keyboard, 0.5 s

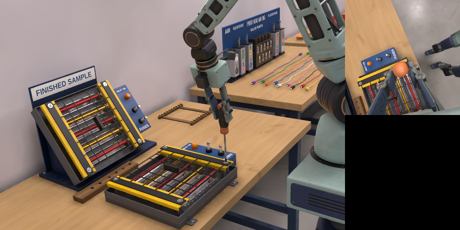R 114 474 1219, 21 95 24, 71 2 -70, 33. Base. Camera 714, -3 36 93, 100 8 0

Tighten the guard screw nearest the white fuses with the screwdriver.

> a1 f1 w1 e10 x32
